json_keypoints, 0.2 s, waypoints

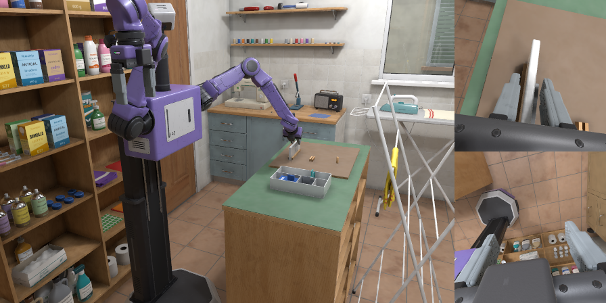R 340 -467 534, 0 0 -100, 0 -100 0, 94. L 416 673 90, -2 70 -71, 100 3 -1, 30. Base. Camera 956 -1131 690, -45 83 -33, 88 47 -2
{"right": {"points": [339.6, -467.1, 654.2, 339.7, -410.1, 534.2, 339.7, -524.1, 534.3]}, "left": {"points": [418.5, 588.7, 175.6, 440.6, 673.7, 90.2, 390.7, 672.5, 90.6]}, "base": [0.0, 0.0, 0.000]}

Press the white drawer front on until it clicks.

{"right": {"points": [339.8, -467.0, 654.3, 339.8, -410.1, 534.2, 339.8, -524.1, 534.3]}, "left": {"points": [418.5, 588.6, 175.6, 425.7, 673.3, 90.3, 405.7, 672.8, 90.5]}}
